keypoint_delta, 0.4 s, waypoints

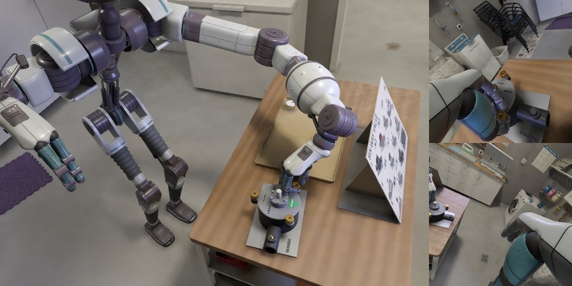R -408 501 490, 0 100 0, 77 0 -64, 119, tips 21 -14 152, 30 130 154, 6 130 155. L 161 873 679, -1 100 -1, 87 1 50, 19, tips 22 -36 154, 34 -76 154, 9 -75 154. Base. Camera 1795, -8 69 72, 99 12 0

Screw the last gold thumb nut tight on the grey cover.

R501500500 L499500499491500522510501479t501505500i500494500m500492500 B500500500
